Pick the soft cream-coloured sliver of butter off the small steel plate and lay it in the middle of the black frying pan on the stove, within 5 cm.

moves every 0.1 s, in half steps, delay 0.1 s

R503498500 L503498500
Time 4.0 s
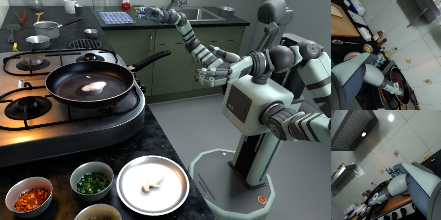C534 R489562515503486401401487499080t513490603i518589604m503590605r489590602e550621597 L530559397407493535536465587080t513510603i518411604m503411605r489410602e629588376

Lm500501500
Li498500500m500516499r500509501
L503500500i496500500m500537488r500536496
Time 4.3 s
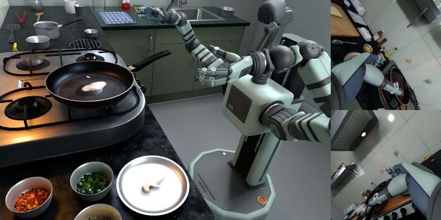C534 R489562515503486401401487499080t513490603i518589604m503590605r489590602e550621597 L530559397407493535536465587080t513510603i518411604m503411605r489410602e629588376

Li496500500m501548468r502554473
Li497500500m502537463r502546457
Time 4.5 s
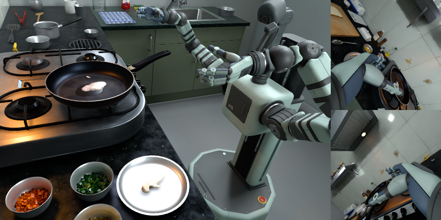C534 R489562515503486401401487499080t513490603i518589604m503590605r489590602e550621597 L530559397407493535536465587074t513510603i515411604m503436600r489431602e629588376

Lm502518471r502524461
Lm501505487
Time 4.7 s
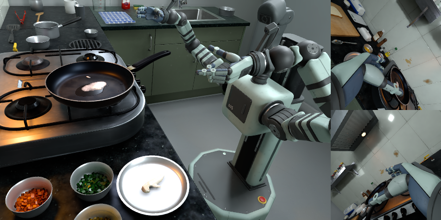C534 R489562515503486401401487499080t513490603i518589604m503590605r489590602e550621597 L530559397407493535536465587061t513510603i514411604m505461573r491466571e629588376

Lm500502494r500501493
Lm500500496r500499495
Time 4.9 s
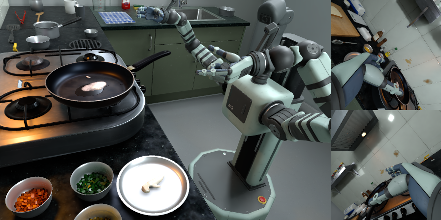C534 R489562515503486401401487499080t513490603i518589604m503590605r489590602e550621597 L530559397407493535536465587060t513510603i513411604m505463566r491467560e629588376

L501506493498494493500t500497501i500503501
L496520483494484482500t500493501i500507501
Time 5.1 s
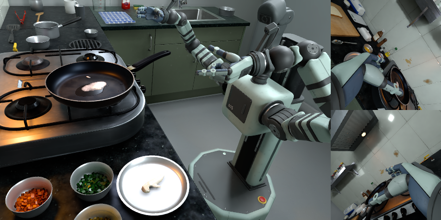C534 R489562515503486401401487499080t513490603i518589604m503590605r489590602e550621597 L530559397406494535535465587060t513511603i513411604m505464564r491467557e629588376

L491534474490478475500t500490501i500510501
L488544465490478472500t500489500i500511500e493468529
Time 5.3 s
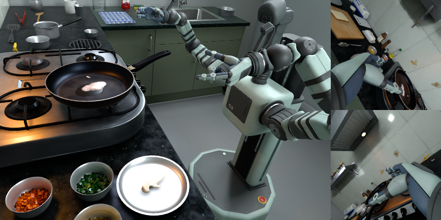C534 R489562515503486401401487499080t513490603i518589604m503590605r489590602e550621597 L530562394404502528526465590054t513506604i513416605m505463563r491466556e628586378

L486554456490478472500t500489500i500510500e499470528
L484560451491476474500t500489500i500510500e495472527
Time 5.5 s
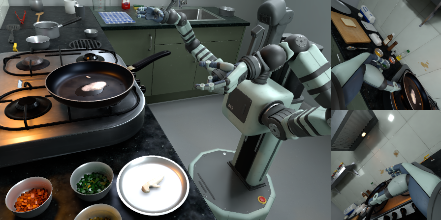C534 R489562515503486401401487499080t513490603i518589604m503590605r489590602e550621597 L528568390403514520514467593043t513499604i513423605m505463563r491466556e627583381

L482566447491476474500t500489500i500511500e485476527
L481568446491478474500t500488500i500511500e479478527
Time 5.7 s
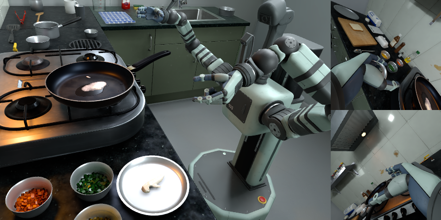C534 R489562515503486401401487499080t513490603i518589604m503590605r489590602e550621597 L526576384403524510502469595034t513493604i513429605m505463563r491466556e626579384

L480570443491478471500t500497500i500504500e471476530
L480568443490476472500t501488498i501512498m500500498r500500498e461476532
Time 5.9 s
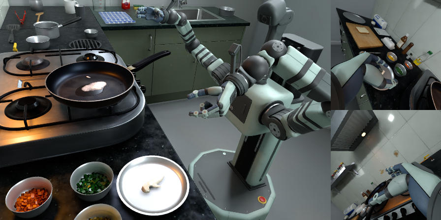C534 R489562515503486401401487499080t513490603i518589604m503590605r489590602e550621597 L523584377406534501491473596024t513487605i513436605m505463563r491466556e624577387

L481568446491476474500t500502500i500501500m500500499r501500500e456478536
L482568447491478474500t499499500i499502500e449480540
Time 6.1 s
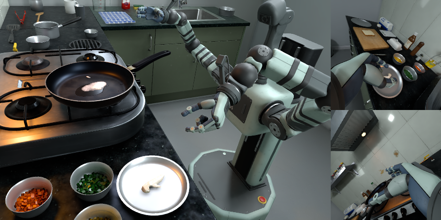C534 R489562515503486401401487499080t513490603i518589604m503590605r489590602e550621597 L521592371411544491480478595018t513483604i514440605m505463562r491466555e620574390

L484564451490478472500t499498500i499502500r500500501e440482548
L486556456490478472500t501486497i501513497m500500498r500500498e431488554
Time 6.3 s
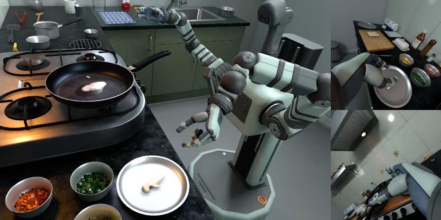C534 R489562515503486401401487499080t513490603i518589604m503590605r489590602e550621597 L519600364417553482470484594021t513485604i513439605m505463562r492466555e615572395

L487548463491476474500t500499500i500499500m500500501r499500500e426494560
L489538470491476474500t500502501e422500565
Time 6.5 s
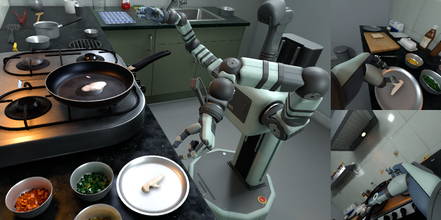C534 R489562515503486401401487499080t513490603i518589604m503590605r489590602e550621597 L518606359425560473461491591010t513477603i513446604m505463561r492466555e608571400

L494524482493484481500i499492502r500500501e441504549
L501508493497494492500
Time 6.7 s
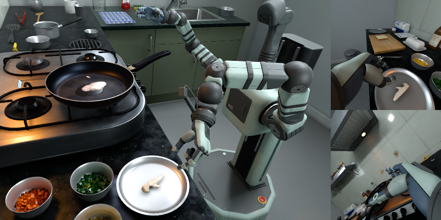C534 R489562515503486401401487499080t513490603i518589604m503590605r489590602e550621597 L516610357433566466453498588016t513481604i513441605m505463562r491466555e599571407

L505500497498498499500
hold
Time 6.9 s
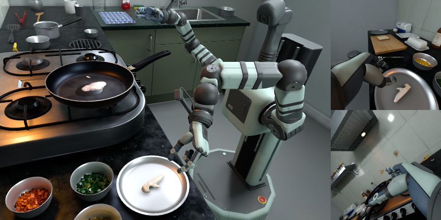C534 R489562515503486401401487499080t513490603i518589604m503590605r489590602e550621597 L516610356435567464451500587018t512482605i513439605m505463562r492466555e596571410

hold
L500500500
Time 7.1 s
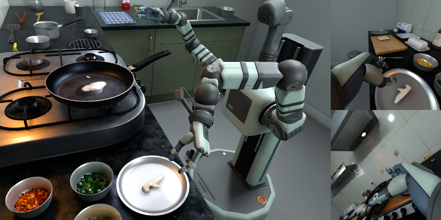C534 R489561515503486401401487499080t513490603i518589604m503590605r489590602e550621597 L517610356435567464451500587019t512482605i513439605m505463562r492466555e596571410

L497504500
L483518501e477508512
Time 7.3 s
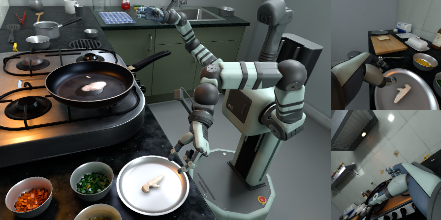C534 R489562515503486401401487499080t513490603i518589604m503590605r489590602e550621597 L516611356435567464451500587019t512482605i513439605m505463562r492466555e596571410

L469532502500498500500e459514520
L458542503e446526517
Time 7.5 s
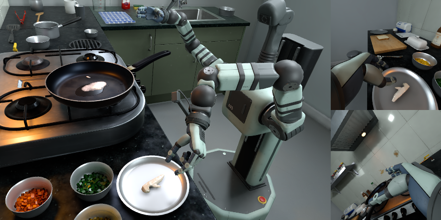C534 R489562515503486401401487499080t513490603i518589604m503590605r489590602e550621597 L514613356435567463451500587019t512482605i513439605m505463562r492466555e594572411

L452550503500498500500
L458552503500496500500
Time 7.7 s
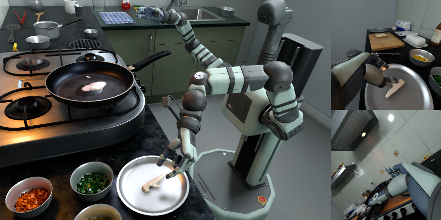C534 R489562515503486401401487499080t513490603i518589604m503590605r489590602e550621597 L508618357436567463450500587019t512482605i513439605m505463562r492466555e589574413

L466550502
L483542501
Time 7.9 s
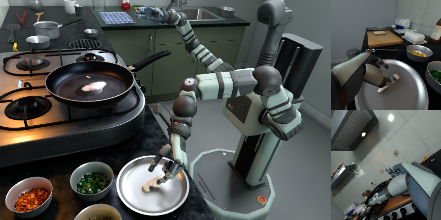C534 R489562515503486401401487499080t513490603i518589604m503590605r489590602e550621597 L504624357437567462449500586019t512482605i513439605m505463562r492466555e582578414

L497532500
L504522498
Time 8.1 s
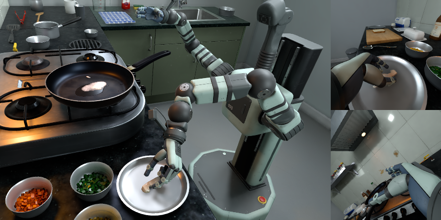C534 R489562515503486401401487499080t513490603i518589604m503590605r489590602e550621597 L502629357437567462449501586019t512482605i513439605m505463562r492466555e579581414

L503516497
hold
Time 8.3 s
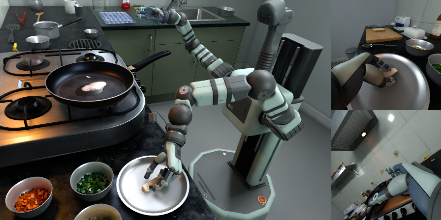C534 R489562515503486401401487499080t513490603i518589604m503590605r489590602e550621597 L502631357436567462449500586019t512482605i513439605m505463562r492466555e579582413

hold
L503500500
hold
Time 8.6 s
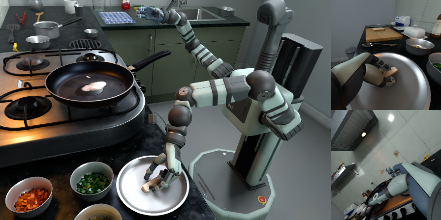C534 R489562515503486401401487499080t513490603i518589604m503590605r489590602e550621597 L502632357436567462449500586018t513482605i513439605m505463562r492466555e579582413

hold
L503502500
L503504500
Lt498500500
L501504498t498500499
hold
Lt497500499
Lt498498500i499502500
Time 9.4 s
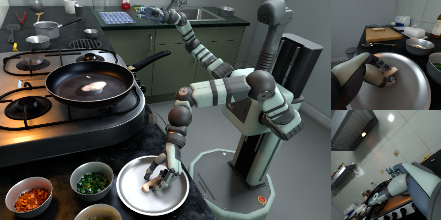C534 R489562515503486401401487499080t513490603i518589604m503590605r489590602e550621597 L502632357436567462449501586018t513482604i513439605m505463562r492466555e579582413

Lt499495501i499506500
L501502498t500491501i500509500
Lt499489500i500512500
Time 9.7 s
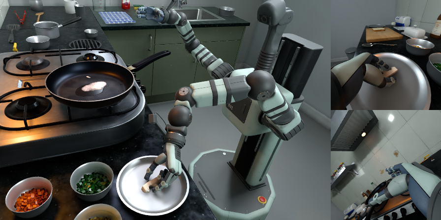C534 R489562515503486401401487499080t513490603i518589604m503590605r489590602e550621597 L502632357436567462449501586017t513481604i513439606m505463562r492466555e579582413

L501502498502500501500t499497499i500505499
Lt499496499i500506499m500500498r500500499
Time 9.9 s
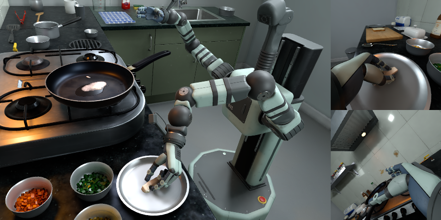C534 R489562515503486401401487499080t513490603i518589604m503590605r489590602e550621597 L502631357436567462449501586008t514476605i513446606m505463562r492466555e579582413

Lt500496499i501505499m500500497r500500498
hold
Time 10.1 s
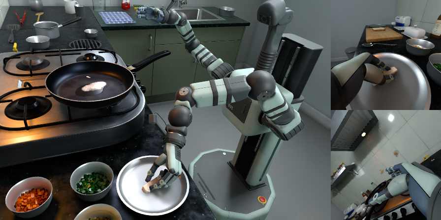C534 R489562515503486401401487499080t513490603i518589604m503590605r489590602e550621597 L502632357436567462449500586006t513474604i513448605m505463562r492466555e579582413

Lm500500498r500500498
Lt499496499
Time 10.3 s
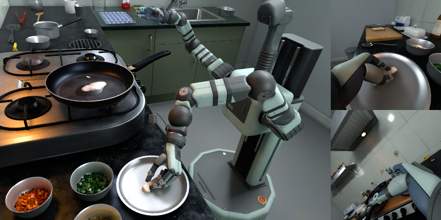C534 R489562515503486401401487499080t513490603i518589604m503590605r489590602e550621597 L502632357436567462449500586004t514473604i514450606m505463560r492466554e579582413

Lm500500499
Lr500499499
Li500503499
hold
hold
Li500503499
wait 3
L503500500
L503498500
L503492500
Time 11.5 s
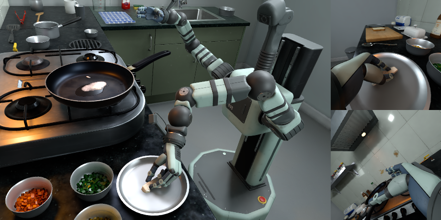C534 R489562515503486401401487499080t513490603i518589604m503590605r489590602e550621597 L502632357436567462449500586002t514472604i513451605m505463559r492465552e579582413

L501486498
L499472502
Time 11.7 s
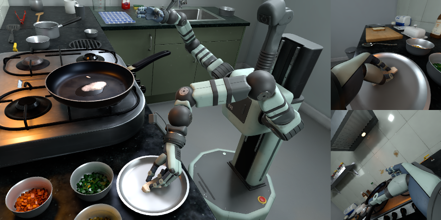C534 R489562515503486401401487499080t513490603i518589604m503590605r489590602e550621597 L502631357436567462449500586002t513472604i513451605m505463559r492465552e579582413

L498460506
L494448510
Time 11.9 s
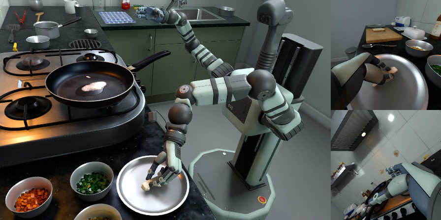C534 R489562515503486401401487499080t513490603i518589604m503590605r489590602e550621597 L502629357436567462449500586001t513471604i513451605m505463559r492465552e579581414

L491446513
L494466510
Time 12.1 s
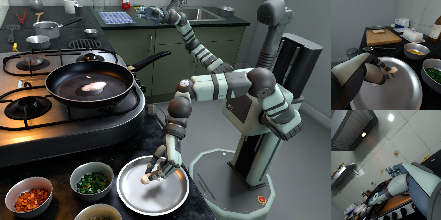C534 R489562515503486401401487499080t513490603i518589604m503590605r489590602e550621597 L501623358436567462449500586001t513471604i513451605m505463559r492465552e579581416

L500488503
hold
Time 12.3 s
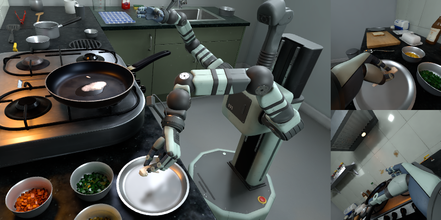C534 R489562515503486401401487499080t513490603i518589604m503590605r489590602e550621597 L500619360436567462449500586001t513471604i513451605m505463559r492465552e578581418

hold
L503500500
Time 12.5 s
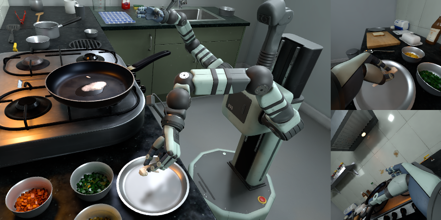C534 R489562515503486401401487499080t513490603i518589604m503590605r489590602e550621597 L500619360436567462449500586001t513471604i513452605m505463559r492465552e578581418

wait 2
L504500498
hold
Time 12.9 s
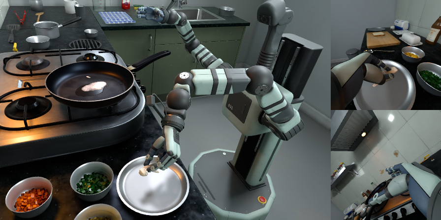C534 R489562515503486401401487499080t513490603i518589604m503590605r489590602e550621597 L500619360436567462449500586001t513471604i513452605m505463559r492465552e578581418

hold
L503498500
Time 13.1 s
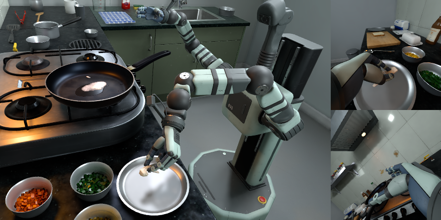C534 R489562515503486401401487499080t513490603i518589604m503590605r489590602e550621597 L500619360436567462449500586001t513471604i513452605m505463559r492465552e579580418

hold
R503496500 L503496500
R504488498e500488500 L503488500e497492500
R503476497e500476500 L504478498e497478500
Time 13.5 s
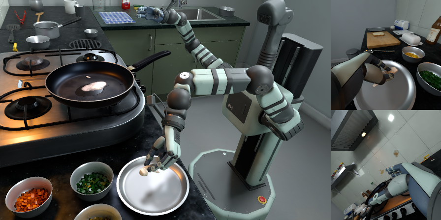C534 R489561515503486401401487499080t513490603i518589604m503590605r489590602e550621597 L500619360436567462449500586001t513471604i513452605m505463559r492465552e579580418

R504466498e500466500 L504468498e497468500
R504456498e498460499 L503458500e496464502
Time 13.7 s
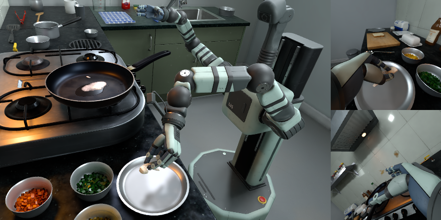C534 R489559515503486401401487499080t513490603i518589604m503590605r489590602e550618597 L500616360436567462449500586001t513471604i513452605m505463559r492465552e579578418

R503448500e495454496 L503448500e496462502
R501450498e497454497 L503450500e496462502
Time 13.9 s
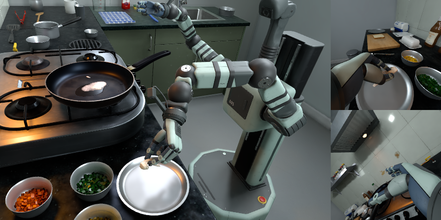C534 R489554515503486401401487499080t513490603i518589604m503590605r489590602e550614597 L500611360436567462449500586001t513471604i513452605m505463559r492465552e579573418

R503456497e498458499 L503458500e496462502
R504458498e500460500 L501460498e496462502
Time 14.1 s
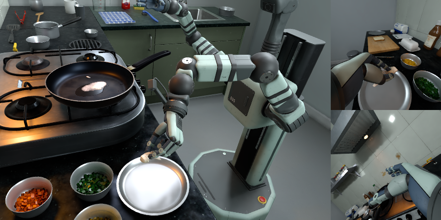C534 R489549515503486401401487499080t513490603i518589604m503590605r489590602e550609596 L500606360436567462449500586001t513471604i513452605m505463559r492465552e579569418

R503460500e500460500 L503460497e497462500
R503456500e498460499 L504458498e497462500
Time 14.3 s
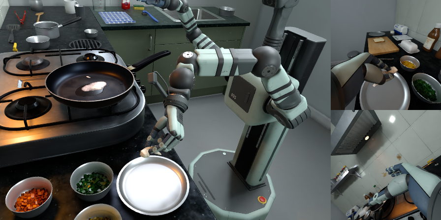C534 R489544515503486401401487499080t513490603i518589604m503590605r489590602e550604596 L500601360436567462449500586001t513471604i513452605m505463559r492465552e579564418

R503460500e498460499 L504460498e497464500
R504460498e500460500 L503460500e496464502
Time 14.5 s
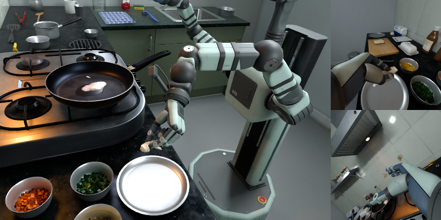C534 R489540515503486401401487499080t513490603i518589604m503590605r489590602e549599596 L500597360436567462449500586001t513471604i513452605m505463559r492465552e579560418

R504456498e498460499 L503460500e496464502
R504460498e498460499 L503462500e496464499
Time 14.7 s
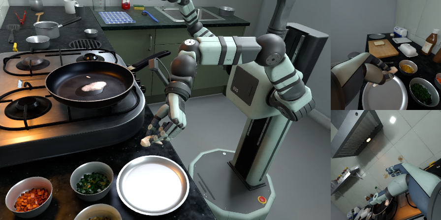C534 R489535515503486401401487499080t513490603i518589604m503590605r489590602e550595596 L500592360436567462449500586001t513471604i513452605m505463559r492465552e579555418

R504462498e500462500 L504462498e496464499
R503460500e500462500 L504462498e496464499
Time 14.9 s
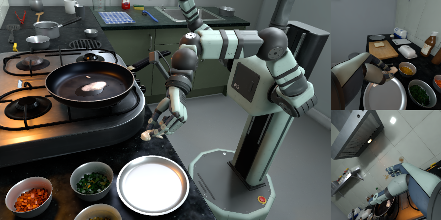C534 R489531515503486401401487499080t513490603i518589604m503590605r489590602e549591596 L500588360436567462449500586001t513471604i513452605m505463559r492465552e579551418

R503458500e498460499 L503460500e496464502
R504458498e498460499 L503460500e496464502
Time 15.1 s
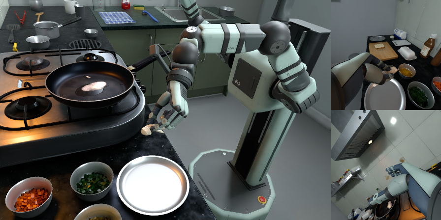C534 R489527515503486401401487499080t513490603i518589604m503590605r489590602e550587596 L500584360436567462449500586001t513471604i513452605m505463559r492465552e579547418

R503460497e498460499 L503460500e496464502
R503462497e500460500 L504460498e496464499
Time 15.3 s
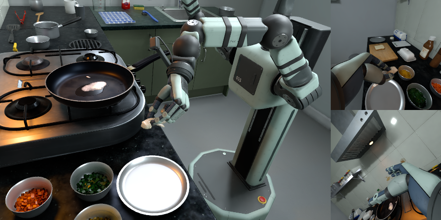C534 R489522515503486401401487499080t513490603i518589604m503590605r489590602e550582596 L500579360436567462449500586001t513471604i513452605m505463559r492465552e579542418

R504464498e502462501 L504464498e496464499
R503472500e503470503 L504474498e494466498
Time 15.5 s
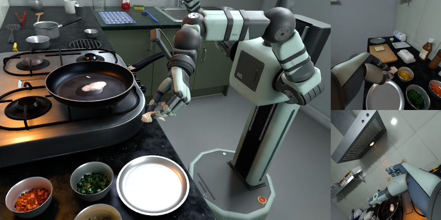C534 R489518515503486401401487499080t513490603i518589604m503590605r489590602e550578596 L500575360436567462449500586001t513471604i513452605m505463559r492465552e579538418

R503482500e502482501 L503484500e494480498
Le494496500
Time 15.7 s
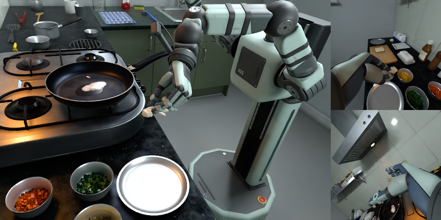C534 R489515515503486401401487499080t513490603i518589604m503590605r489590602e550574597 L500572360436567462449500586001t513471604i513452605m505463559r492465552e579534418

hold
hold
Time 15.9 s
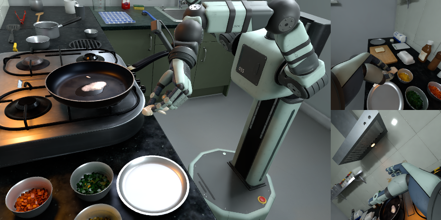C534 R489514515503486401401487499080t513490603i518589604m503590605r489590602e550574597 L500572360436567462449500586001t513471604i513452605m505463559r492465552e579533418

hold
L504498498
